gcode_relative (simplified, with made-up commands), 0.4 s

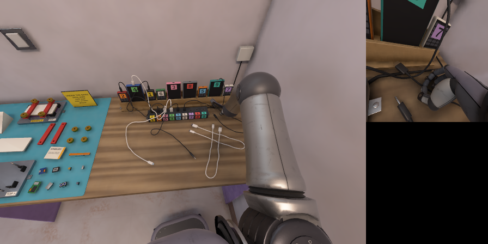R 589 -377 847, 29 17 -94, 49 -87 -1, 0, tips 16 31 90, 18 43 92, 6 36 60, -8 34 54. Base. Head -15 53. Camera 123 -21 1483, 58 -15 -80, -26 -97 0

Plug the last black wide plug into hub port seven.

G91 G1 X2.2 Y0.8 Z15.1 A0.0 B0.0 C0.0 S0.4
M100 (thumb) 0.1 0.9 -0.3
M100 (middle) 0.0 0.1 -3.3
M100 (ring) 0.0 0.2 -1.6
